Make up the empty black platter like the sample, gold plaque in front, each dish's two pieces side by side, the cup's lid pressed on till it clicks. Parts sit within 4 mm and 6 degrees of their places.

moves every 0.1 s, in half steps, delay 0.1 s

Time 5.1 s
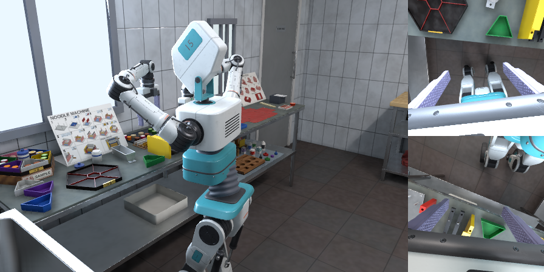C518 R481638698500600500455500411128e548555730 L435616655500600500545500589128e419560582

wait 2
R502498502500504500500
R503498509500508502500
R504496513500512502500
R507494517499516504500
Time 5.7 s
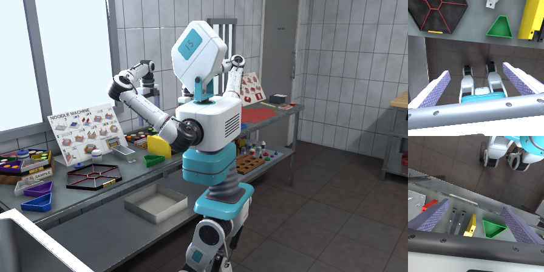C518 R481637700499600500450499413128e550556730 L435616655500600500545500589128e419560582

R509494520499522504500e532514501
R513494522497526504500e536516500
R514492525495530505500e540520500
R516494525495532505500
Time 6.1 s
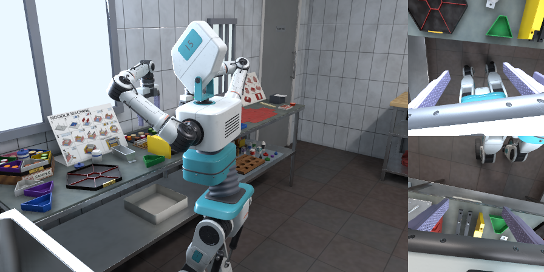C518 R484636705495600498434495425128e558561731 L435616655500600500545500589128e419560582

R516496525495534505500
R517498521491536505500
R515502519489538506500e543548507
R516504515487538506500e540550504
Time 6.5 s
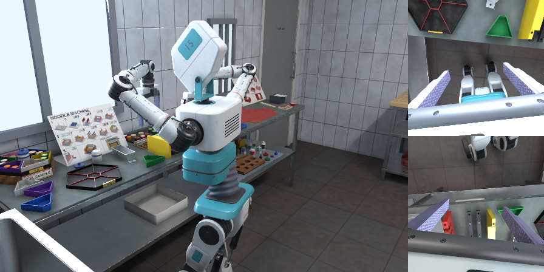C518 R487635709489599493417487446128e567570733 L435616655500600500545500589128e419560582

R515506508487536504500e531556509
R510510504486534502500e522560516
R506512499484532501500e514562516
R501514492482530499500e505564519
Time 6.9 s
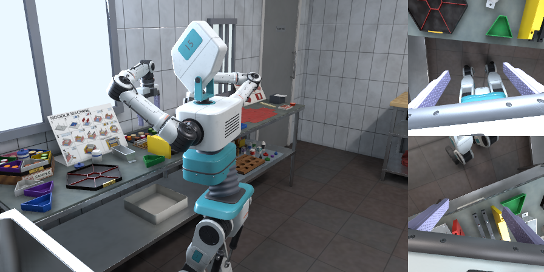C518 R489637710484597485406480472128e573584736 L435616655500600500545500589128e419560582

R498514486482526497500e494568523
R495514483484524497500e484564522
R491514480486520496500e476556523
R490514476489516494500e465552527
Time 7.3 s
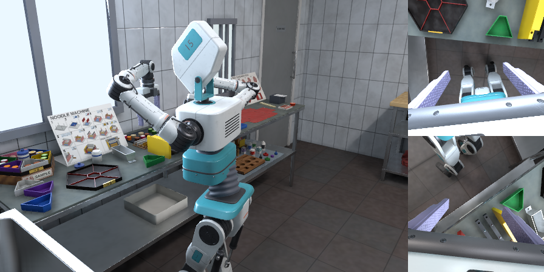C518 R488640707482595476402480492128e570597740 L435616655500600500545500589128e419560582

R488512476491514493500
R486510475493512491500e450540524
R486508475498510489500e444530523 Le500496500
R485506477502508490500e442518521 Le502498500
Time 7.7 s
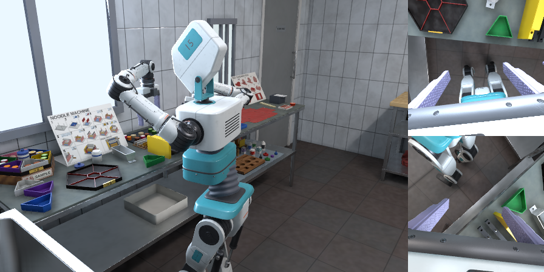C518 R485643701486595472401486503128e560606745 L435616655500600500545500589128e419560582

R487504480504508488500e440508519 Le502502500
R488502484506508489500e443498517
R490500488510506489500e446492512 Le500500498
R491500491513506492500e448486510 Le501498496
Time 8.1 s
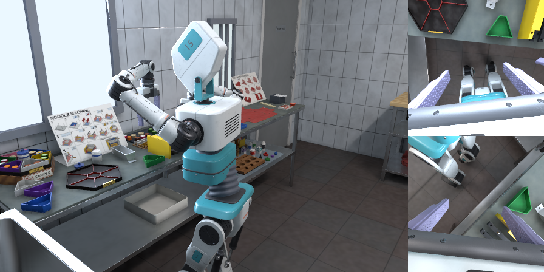C518 R483643698493597478400494508128e547606749 L435616655500600500545500589128e419560582

R493500495515506492500e454484507
R494500499513506492500e457480503
R496498501513506494500
R495498503513506496500e470478499
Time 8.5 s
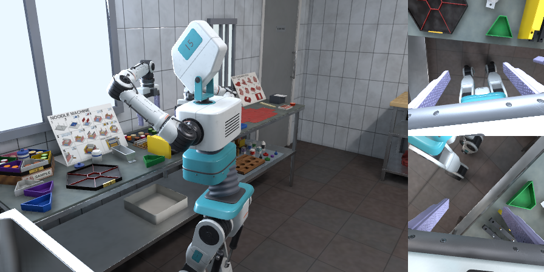C518 R481643697497599489401499512128e537603750 L435616655500600500545500589128e419560582

R497498504513506496500
R497496504512504498500e478480499
R497496504509504497500
R497498504506504499500
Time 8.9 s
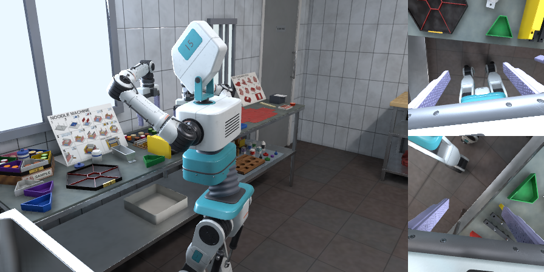C518 R481642698499600498401500516128e532598749 L435616655500600500545500589128e419560582

R500500502504502499500e494490499
hold
hold
hold
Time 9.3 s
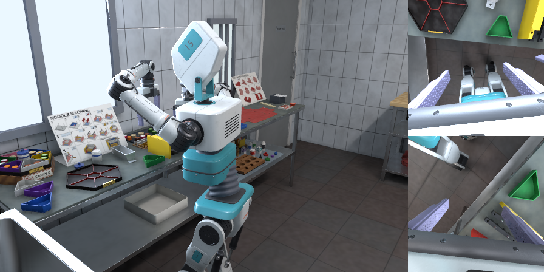C518 R481642698500600500401500517128e531597749 L435616655500600500545500589128e419560582

R482508499500504500474 L495504479
R462520500500510500500 L487508453
R439532498500516500500 L477514426
R421540500500522500500 L474518407
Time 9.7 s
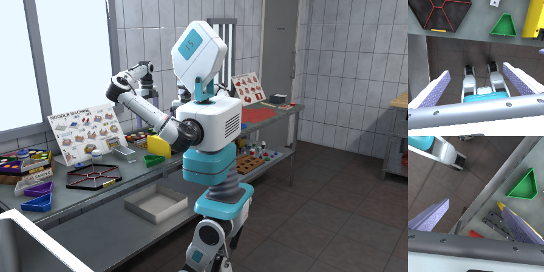C518 R473646698500600500403500524128e525598749 L432618645500600500545500589128e416562573

R411546500500526502500 L474518397
R409548500500526502500 L472518394
R411546500502526502500 L472518396e496528396
R409546500502526502500 L474520397e504532397
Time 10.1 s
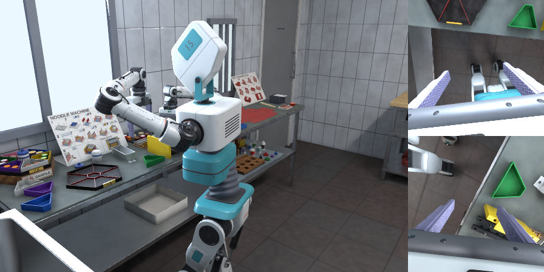C518 R454657698501600500409501542102e510602746 L426622623500600501545499589128e413568549

R411548500502524502500 L474518397e512538399
R411552500500524502500 L472518396e518544400
R413554500499524504500 L472518396
R421556502501522504500 L472520394
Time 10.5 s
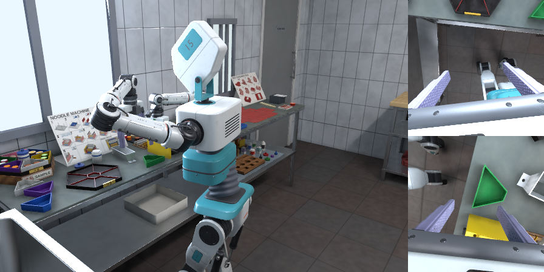C518 R435668698501600499419501558102e496607740 L421626600500600501545499589128e418578527

R443550501502516502500 L472520396
R467538501500510502500 L473518401
R486520500 L480514420
R496506501 L487508443
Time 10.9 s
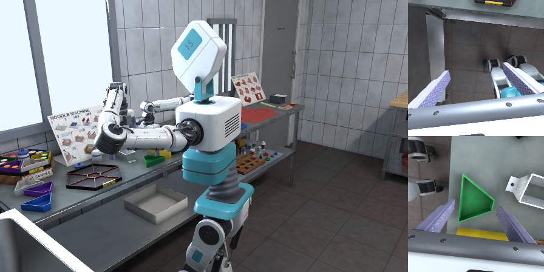C518 R426676698500600500424500565102e491611737 L416630579500600501545499589128e427590509

L493504470
hold
R500500500 L498500500
hold
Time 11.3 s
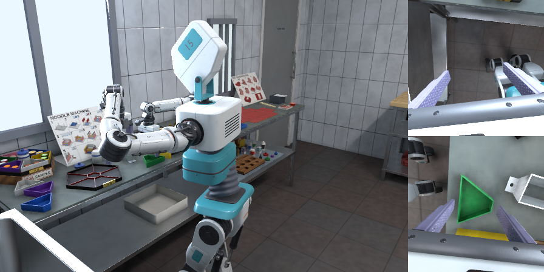C518 R426676698500600500424500565102e491611737 L415631575500600500545500589128e429592507

R500502500
R500512500
R500524500
R500530500
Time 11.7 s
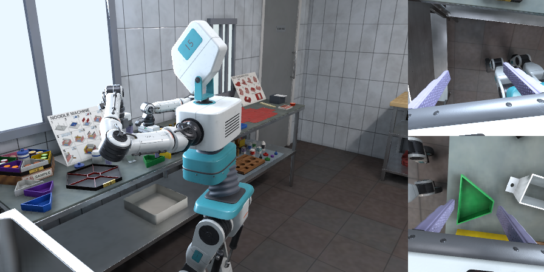C518 R426679698500600500424500565102e491612737 L415631575500600500545500589128e429592507

R498532498502502500500
R500526498
R500518500500500500500
R500510500
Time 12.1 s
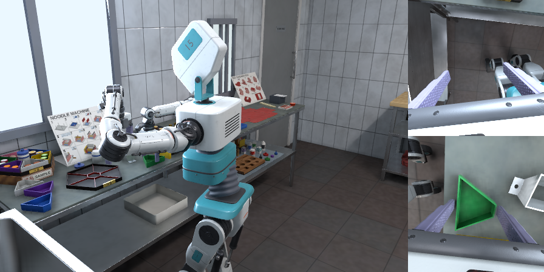C518 R426684697500600500425500566102e491614736 L415631575500600500545500589128e429592507

hold
R500500500
R500500500500500500497
hold
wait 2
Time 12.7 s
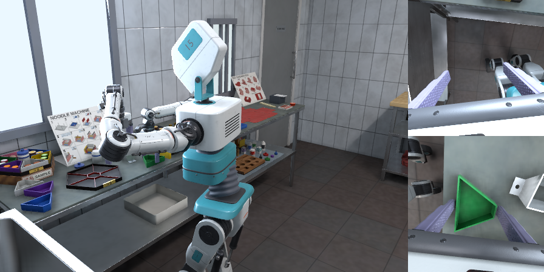C518 R426685698500600500425500566101e491615736 L415631575500600500545500589128e429592507

R500498500500500500497
hold
R500500500500500500497
hold
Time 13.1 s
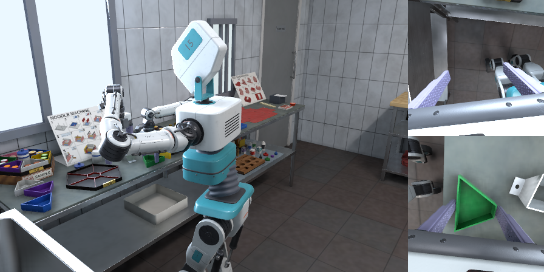C518 R426685697500600500425500566093e491615736 L415631575500600500545500589128e429592507

R500500500500500500497
hold
R500500500500500500497
hold
R500496500
R500478500
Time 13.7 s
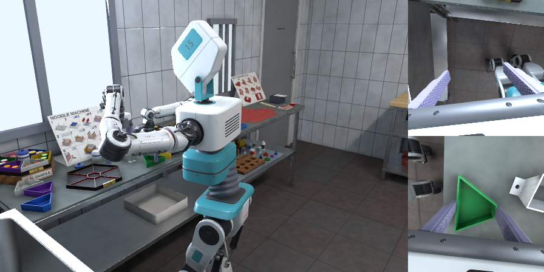C518 R426685698500600500425500566090e491615736 L415631575500600500545500589128e429592507

R500456500
R500446500
R500448500
R500468500
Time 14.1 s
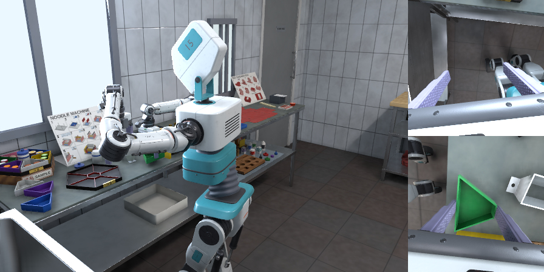C518 R426676698500600500425500566090e491610737 L415631575500600500545500589128e429592507

hold
R500500500
hold
R500498500
R500486500
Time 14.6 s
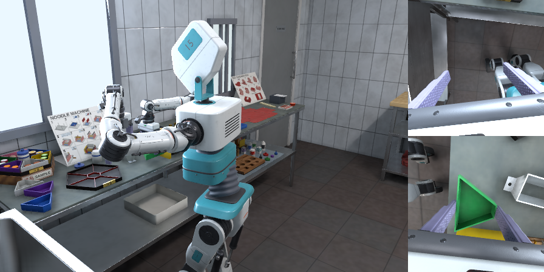C518 R426673698500600500425500566090e490609736 L415631575500600500545500589128e429592507

R500470500
R500452500e496470499
R500440500
R500446500
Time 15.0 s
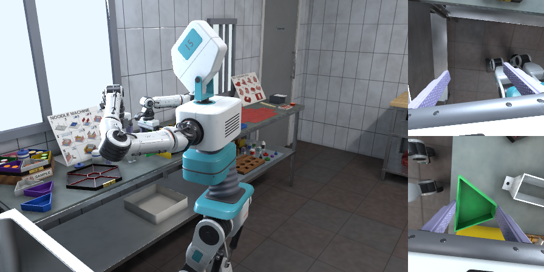C518 R426665698500600500425500566090e490604736 L415631575500600500545500589128e429592507

R500462498
R498480500
R500494500
hold
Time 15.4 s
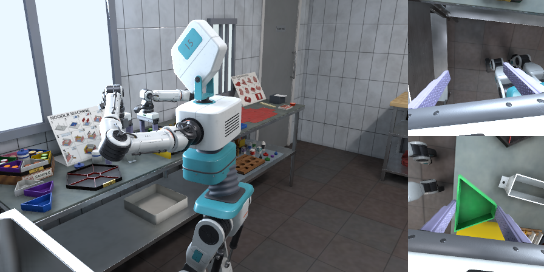C518 R426659698500600500425500566090e490602736 L415631575500600500545500589128e429592507

hold
hold
B501500505
B504500513
B507500522
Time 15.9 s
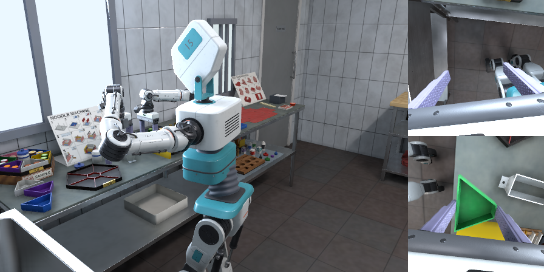C518 R425659697500600500424500565090e487602736 L415631574500600500544500590128e430592506

B509500531
R498500498 B512501540
L500500498 B514501548
B516501555
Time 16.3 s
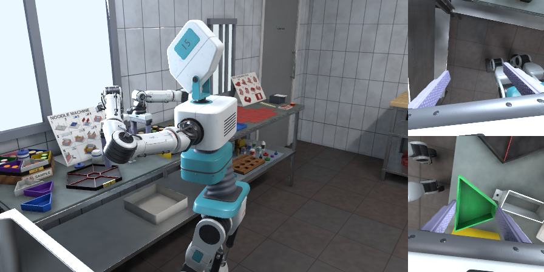C518 R413659688500600500418500557090e468602733 L415631566500600500535500594128e439592498

R498500500 L500500498 B518501561
B520501566
B521501571
B522501576
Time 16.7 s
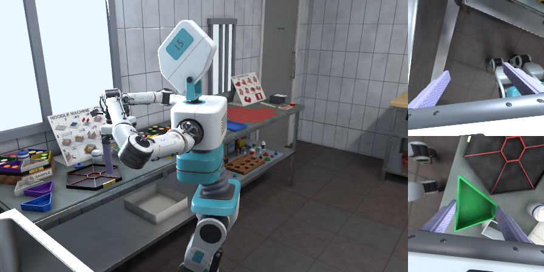C518 R392659670500600500408500540090e437602724 L419631550500600500516500599128e455592488

R500498498 B523502579
B523502580
B523502580
L502500500 B523502580
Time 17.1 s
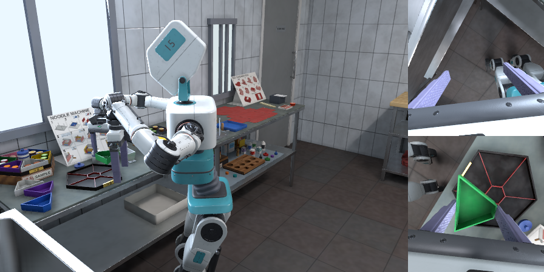C518 R373659641500600500401500516090e403602704 L427631531500600500492500600128e478592480

B523502578
B523501576
B521501572
B520501568
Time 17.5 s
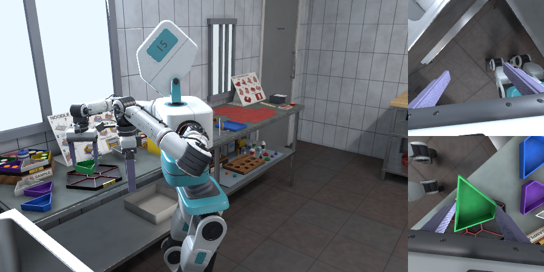C518 R361659609500600500400500493090e375602678 L440631515500600500469500595128e501592478

B518501562
B516501556
B514501548
R500498502 L500500500 B512500541
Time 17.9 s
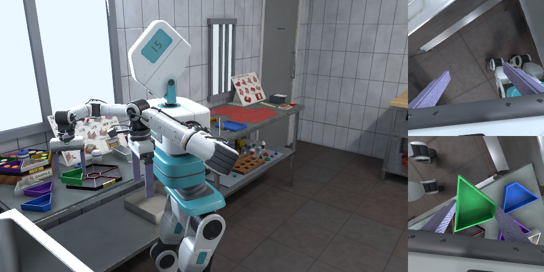C518 R357659584500600500403500475090e359602655 L452631506500600500452500588128e518592479

B510500533
R500500502 B507500524
L500500502 B504500514
R501498504 L498500502 B502500506
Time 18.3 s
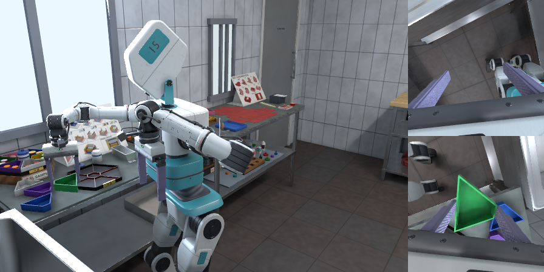C518 R356659571500600500406500466090e353602645 L458631502500600500444500583128e525592481

R499498504
hold
hold
hold
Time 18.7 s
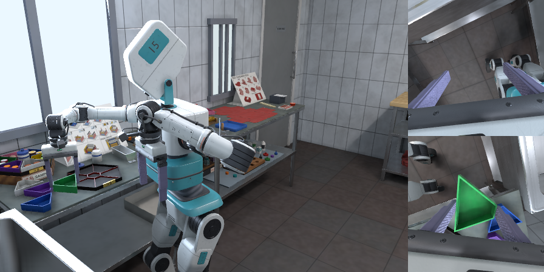C518 R356659570500600500406500465090e353602645 L458631502500600500443500582128e524592481

R500500500500524500500
R500500500500550500500
R500498500500572500500
R500498500500588500500
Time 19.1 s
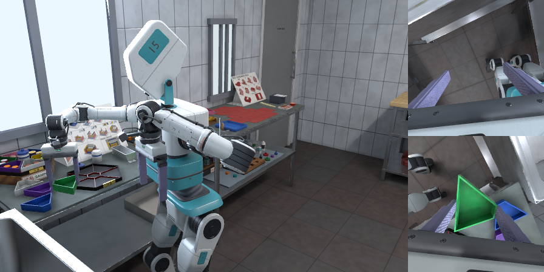C518 R356659570500600500400500498090e353602645 L458631502500600500443500582128e524592481

R500498500500594500500
R500500500500596500500
R500500500500596500500
R500500500500594500500
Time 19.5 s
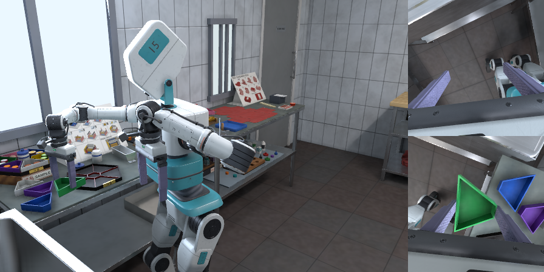C518 R356659570500600500424500565090e353602645 L458631502500600500443500582128e524592481

R500498500500594500500
R500498500500596500500
R500498500500596500500
R502500500500592500500e500494500
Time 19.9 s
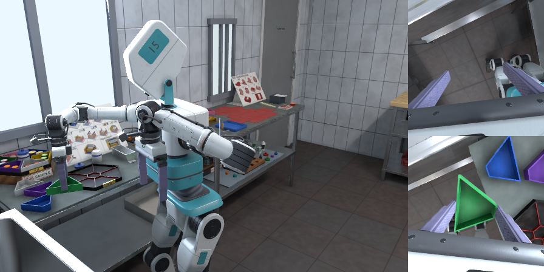C518 R356658570500600500486500599090e353602645 L458631502500600500443500582128e524592481

R500500500500578500500
R499500504500562500500
R497502520500542500500
R493502541500526500500
